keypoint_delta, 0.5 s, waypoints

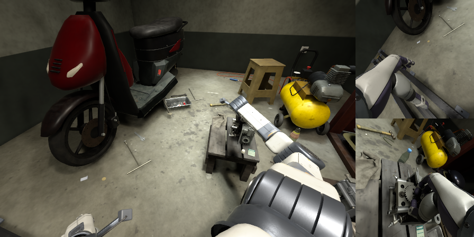R 370 549 693, 7 100 5, 74 -9 67, 6, tips 17 32 106, 18 61 109, 7 44 67, -10 42 58, -21 40 54. L -238 541 144, 0 100 0, 69 0 -72, 96, tips 15 12 123, 21 -106 124, 4 -106 125, -13 -107 122, -28 -104 102. Base. Camera 888, 0 59 81, 100 0 0

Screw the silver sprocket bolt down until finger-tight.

R501500501510500500490501503t500501500i500500500m500500505r500500504l500500504 L500500500500500500500500500 B500500500
